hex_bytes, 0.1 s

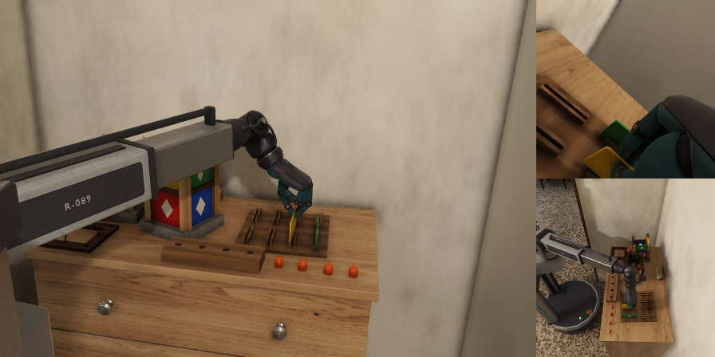R 78 466 1118, 0 100 0, 99 0 -13, 0, tips 15 41 121, 21 56 120, 6 55 123, -8 28 65, -17 31 57. Base. Camera 1492, 1 33 95, 100 -3 0

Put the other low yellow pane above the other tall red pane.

86477B7517E4800765FFF800800800800800800800800800800800800800800800800800800
